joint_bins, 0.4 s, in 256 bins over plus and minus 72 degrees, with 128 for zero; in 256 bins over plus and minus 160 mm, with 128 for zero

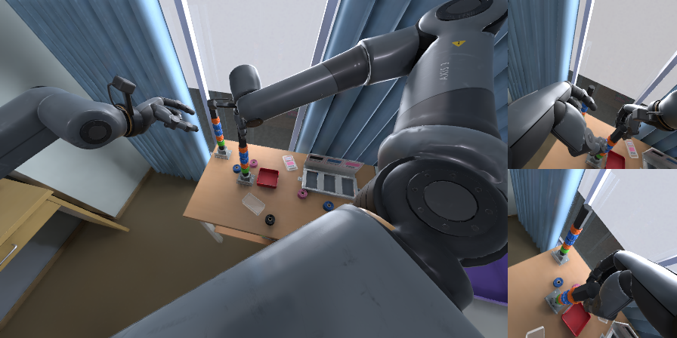R joints 92 79 -102 128 64 -66 97, 533 -204 330, -19 7 -98, 91 -37 -20, 22, tips 13 28 123, 25 67 124, 6 65 123, -14 43 56. L joints 62 62 -54 111 -102 41 -102, 521 -48 455, -12 -77 -63, -99 7 10, 33, tips 17 -12 124, 27 -80 125, 6 -44 75, -13 -40 67. Torso joints 783. Base. Head -27 56. Camera 113 -33 765, 50 -26 -83, -46 -89 0

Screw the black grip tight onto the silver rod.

128 128 128 128 127 128 129 72 123 118 130 128 134 129 128 132 128 128 128 128 128 128 128 128 128 128 128 89 128 128 128 128 128 128 128 128 128 128 128 128 128 128 128 128 128 128
